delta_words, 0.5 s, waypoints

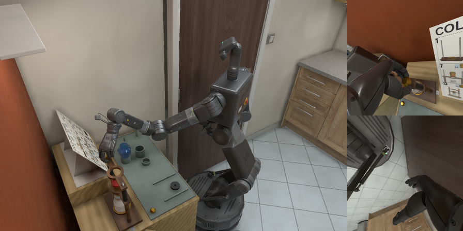R 361 1339 1555, 90 42 -8, -32 80 51, 96, tips 15 -12 123, 21 106 124, 4 106 125, -13 107 122, -28 104 102. L -332 944 923, 0 100 1, 36 -1 93, 24, tips 15 -27 124, 24 -66 125, 6 -67 126, -10 -40 65, -21 -39 59. Base. Camera 2055, 0 59 80, 100 0 0

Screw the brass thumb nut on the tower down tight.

R right 1 near 1 tipaway 0 L up 1 near 1 cw 66 close 16t502485495i499506498m500506497r500500494l500500495 B500500500
